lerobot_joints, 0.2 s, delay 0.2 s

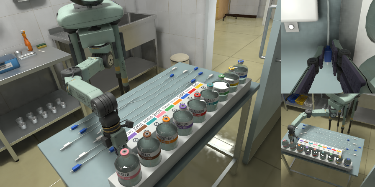R joints 36 100 -89 58 -83 84 -93, 926 -66 43, 19 6 -98, 89 41 20, 14. Torso joints 585. Base. Camera 1464 -99 666, -82 21 -53, 31 94 -12
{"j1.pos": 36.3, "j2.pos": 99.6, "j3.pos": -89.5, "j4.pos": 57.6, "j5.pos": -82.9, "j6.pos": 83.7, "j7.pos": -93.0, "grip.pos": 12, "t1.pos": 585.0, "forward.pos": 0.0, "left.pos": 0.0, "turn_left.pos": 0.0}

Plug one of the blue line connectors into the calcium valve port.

{"j1.pos": 35.9, "j2.pos": 101.4, "j3.pos": -83.3, "j4.pos": 46.6, "j5.pos": -71.0, "j6.pos": 100.1, "j7.pos": -104.7, "grip.pos": 0, "t1.pos": 585.0, "forward.pos": 0.0, "left.pos": 0.0, "turn_left.pos": 0.0}
